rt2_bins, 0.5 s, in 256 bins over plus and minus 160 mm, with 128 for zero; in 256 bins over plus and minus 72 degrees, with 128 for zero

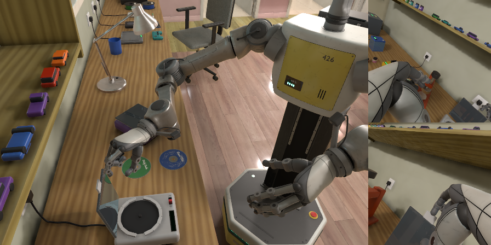R 790 -224 977, 60 14 -79, 80 -7 60, 31, tips 14 18 123, 17 83 124, 7 47 80, -11 44 72. L 627 123 1114, 28 -83 -47, -94 -34 4, 104, tips 9 10 133, 25 -112 135, 7 -113 135, -11 -113 131. Camera 1035 274 1600, -56 -54 -63, -70 71 1

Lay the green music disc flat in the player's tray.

0 69 81 81 129 151 120 178 128 128 128 128 128 128 128 128 128 128 128 128 128 128 128 128 128 128 0 128 128 128 128 128 128 128 128 128 128 128 128
